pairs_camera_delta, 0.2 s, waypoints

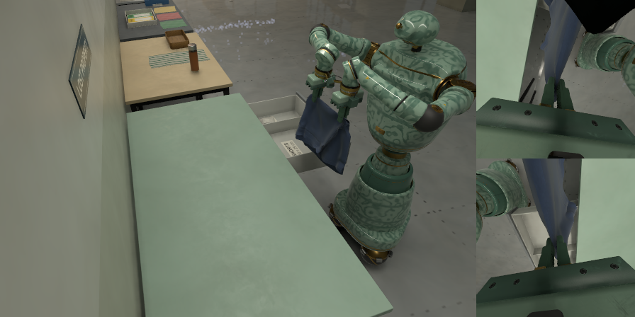R 338 -261 1393, -3 67 74, -91 28 -29, 7. L 408 -157 1259, 2 74 67, 92 -28 29, 7. Base. Camera 1791, -3 -78 -63

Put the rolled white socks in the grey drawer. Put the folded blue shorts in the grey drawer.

R: position x=-1 y=+0 z=+1 rotation rx=+0.1 ry=+0.0 rz=+0.0 grip=-1 | L: position x=-1 y=+0 z=+0 rotation rx=-0.2 ry=+0.1 rz=-0.1 grip=-1 | base forward=-3 left=-39 turn_left=-0.9
